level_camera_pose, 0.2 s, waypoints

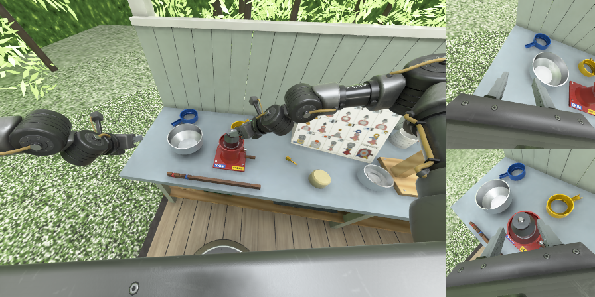R 65 444 454, -47 70 53, 75 0 66, 66. L -363 439 404, -1 64 77, 100 0 1, 50. Base. Camera 1448, 0 78 62, 100 0 0
R516611364453570553575500566066 L409610351499564577600500501050 B500500500

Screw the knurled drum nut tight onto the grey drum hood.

R517610363453570553575500566066
